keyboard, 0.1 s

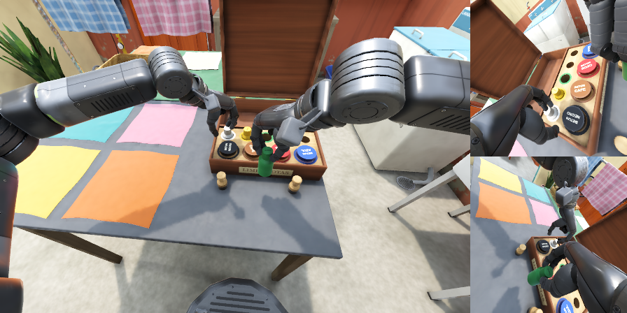R 69 304 268, 0 100 0, -65 0 76, 17, tips 15 30 124, 24 62 125, 6 62 125, -10 43 56, -22 42 51. L -40 355 408, -1 100 2, -73 1 -68, 38, tips 15 -20 124, 24 -74 126, 6 -73 126, -10 -40 66, -21 -39 59. Base. Head 5 42. Camera 1282, -1 77 64, 100 1 0

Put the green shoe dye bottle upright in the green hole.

R> d3 r1 w17 e1 x15 L> a4 f1 s13 e2
